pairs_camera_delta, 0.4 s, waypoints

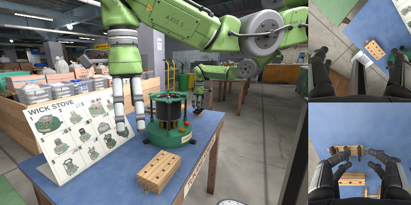R 320 24 1110, 2 96 29, -56 25 -79, 42, tips 19 -29 147, 18 29 147, -18 29 147, -18 -29 147. L -59 27 357, 3 96 29, -20 -28 94, 126, tips 18 83 141, 18 -82 142, -18 -82 142, -18 83 142. Base. Camera 1186, -4 -96 -28

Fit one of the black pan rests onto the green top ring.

R: position x=-11 y=+5 z=+9 rotation rx=-0.5 ry=+0.2 rz=-0.7 grip=-1 thumb thumb_x=+0 thumb_y=+1 thumb_z=+0 index index_x=+0 index_y=+0 index_z=+0 middle middle_x=+0 middle_y=+0 middle_z=+0 ring ring_x=+0 ring_y=+0 ring_z=+0 | L: position x=-14 y=+4 z=+11 rotation rx=-0.5 ry=+0.2 rz=-0.7 thumb thumb_x=+0 thumb_y=+0 thumb_z=+0 index index_x=+0 index_y=-1 index_z=+0 middle middle_x=+0 middle_y=+0 middle_z=+0 ring ring_x=+0 ring_y=+0 ring_z=+0 | base forward=+3 left=-1 turn_left=+0.0
